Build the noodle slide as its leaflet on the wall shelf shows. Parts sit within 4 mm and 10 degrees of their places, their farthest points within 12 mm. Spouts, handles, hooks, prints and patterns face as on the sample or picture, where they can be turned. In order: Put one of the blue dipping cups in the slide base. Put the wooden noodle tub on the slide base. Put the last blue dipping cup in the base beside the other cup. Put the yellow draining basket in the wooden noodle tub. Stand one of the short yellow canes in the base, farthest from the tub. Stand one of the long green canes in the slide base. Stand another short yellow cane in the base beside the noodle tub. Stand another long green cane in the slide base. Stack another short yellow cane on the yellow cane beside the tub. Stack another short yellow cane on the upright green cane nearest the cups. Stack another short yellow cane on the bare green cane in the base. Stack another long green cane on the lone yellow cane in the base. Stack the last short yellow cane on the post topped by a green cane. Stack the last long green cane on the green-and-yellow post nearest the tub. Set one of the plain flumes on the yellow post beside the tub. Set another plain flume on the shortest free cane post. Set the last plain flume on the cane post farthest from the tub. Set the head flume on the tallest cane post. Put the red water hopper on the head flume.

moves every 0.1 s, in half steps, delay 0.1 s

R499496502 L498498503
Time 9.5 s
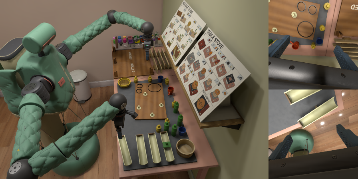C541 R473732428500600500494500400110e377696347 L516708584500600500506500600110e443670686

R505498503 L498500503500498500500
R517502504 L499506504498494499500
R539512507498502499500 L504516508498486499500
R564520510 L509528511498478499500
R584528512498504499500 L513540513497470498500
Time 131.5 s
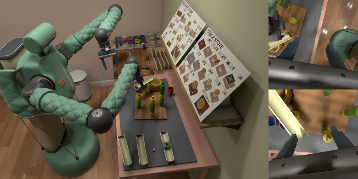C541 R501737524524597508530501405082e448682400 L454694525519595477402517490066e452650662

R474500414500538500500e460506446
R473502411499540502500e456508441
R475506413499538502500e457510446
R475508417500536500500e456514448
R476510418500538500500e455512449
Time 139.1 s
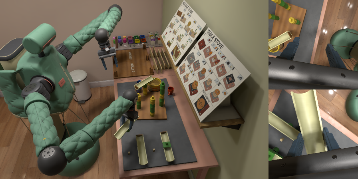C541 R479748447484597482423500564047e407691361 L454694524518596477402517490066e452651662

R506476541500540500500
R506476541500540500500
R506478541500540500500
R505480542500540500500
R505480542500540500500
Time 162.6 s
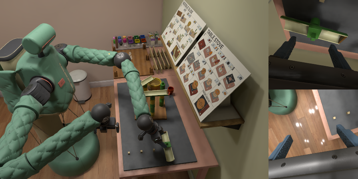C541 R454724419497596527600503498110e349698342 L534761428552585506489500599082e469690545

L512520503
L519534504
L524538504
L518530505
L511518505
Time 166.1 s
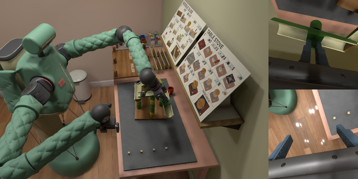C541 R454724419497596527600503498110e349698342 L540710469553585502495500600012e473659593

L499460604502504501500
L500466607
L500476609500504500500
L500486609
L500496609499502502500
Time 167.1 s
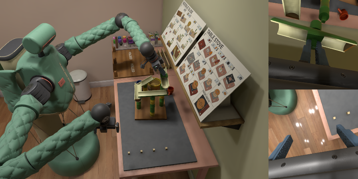C541 R454724419497596527600503498110e349698342 L541704519553585499501501600012e466659639

L497500515
hold
hold
hold
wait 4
L497506501500502500500
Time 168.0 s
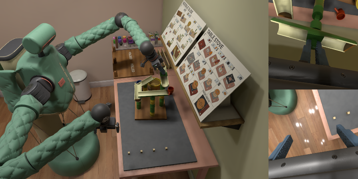C541 R454724419497596527600503498110e349698342 L541704521552585499501501600012e466659640

L497516501
L496528502
L498530503
L499526502
L497520501
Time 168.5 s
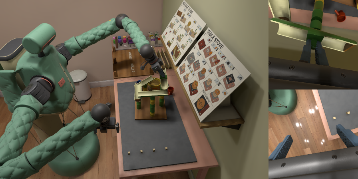C541 R454724419497596527600503498110e349698342 L541711521553585499501501600012e467662641

L499520502
L501518503
L502518501
L502516501
L502522501500500500500
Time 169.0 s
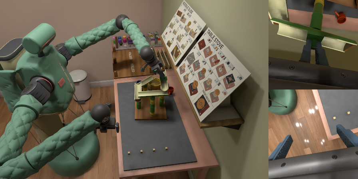C541 R454724419497596527600503498110e349698342 L541713521553585499502500600012e468664640

L503526502
L502514501
L499502502
L499498502
hold
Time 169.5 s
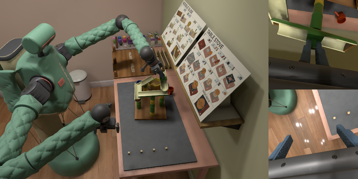C541 R454724419497596527600503498110e349698342 L541713521552585499502500600012e468664640

hold
hold
L496498502498500499540
L497498501500500500540
L499498502500500500540
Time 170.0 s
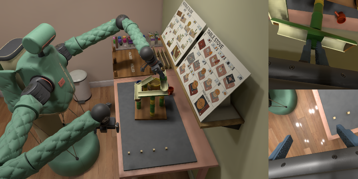C541 R454724419497596527600503498110e349698342 L541713521552585499501500600025e467664640

L499498502500500500540
L498496503498500499520
L496496502
hold
hold
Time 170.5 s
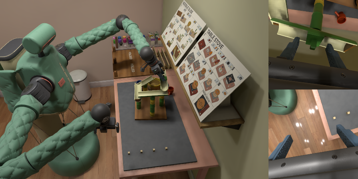C541 R454724419497596527600503498110e349698342 L541713521553585499502500600066e467664641

L497496501
L492486502
L485476504
L476466510498494503500
L473464515495488507500
L473466525492480512500
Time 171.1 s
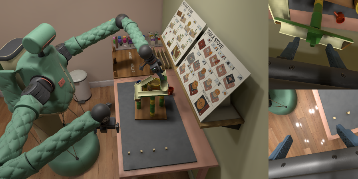C541 R454724419497596527600503498110e349698342 L538709522551586499499501600066e466661642

L476472532490474515500
L480480537487470515500
L483486539487468515500e497504512
L484492540485466514500e495504514
L487496540484466513500
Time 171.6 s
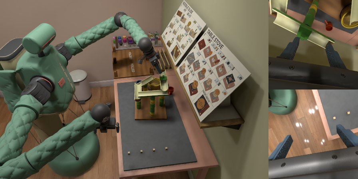C541 R454724419497596527600503498110e349698342 L533704530540592502473510596066e463660648

L488500538484468513500
L491502538483468510510
L494504537483466510500
L495508535482466509500
L498512535483466508500
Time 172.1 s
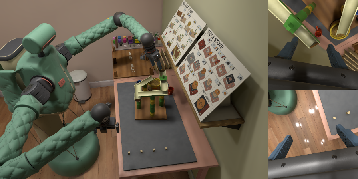C541 R454724419497596527600503498110e349698342 L531705540530595498444519581076e461664656

L498514535481468506500
L499516533482468505500
L502518533481468504500
L504522529481466504500
L505526528481466504500e492526526
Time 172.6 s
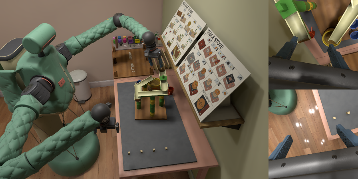C541 R454724419497596527600503498110e349698342 L532709548527596490422527556076e458671666

L506528526480468501500
L509528526480470501500
L510534524482470502500
L514538522483470500500
L517546521481468499500
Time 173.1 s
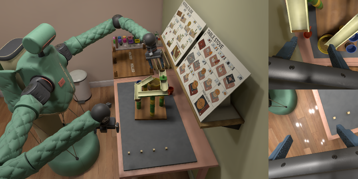C541 R454724419497596527600503498110e349698342 L534718554529594482409533526076e454678674

L520548521480468501500
L525558520479466502500
L532566520481466504500e503540507
L538576519481468506500
L545584516482472509500
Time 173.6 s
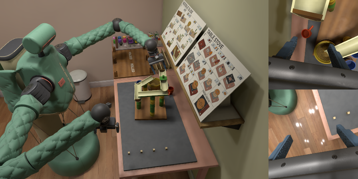C541 R454724419497596527600503498110e349698342 L542734559533591475406532492076e453688678

L547588513482478512500
L549586510484482516500
L549586507486488520500
L545580505489494524500
L539568503491498523500e532546454
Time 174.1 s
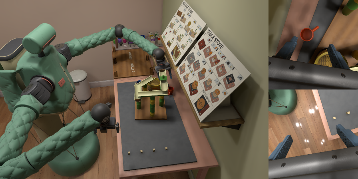C541 R454724419497596527600503498110e349698342 L554755561526591468405517473076e457700675

L532554503492500519500e528538456
L522538503495502514500
L511522502497502508500
L503510502
hold
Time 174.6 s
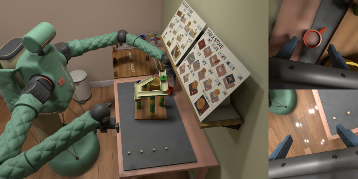C541 R454724419497596527600503498110e348697342 L562769561511592463404500472076e462709667

hold
hold
L501508496
L504522491
L503538485
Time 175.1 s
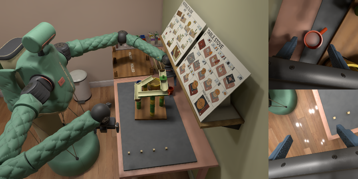C541 R454724419497596527600503498110e348697342 L562771561511592463404500472076e462709667

L504544483
L503536488
L502520494500500500500
hold
L497500501
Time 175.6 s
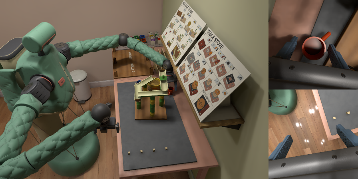C541 R454724419497596527600503498110e348697342 L563780557511592463404500472076e464714663

L497496501500500500460
L497498501500500500460
L499498502500500500460
L499498502500500500460
L499496502498500499460
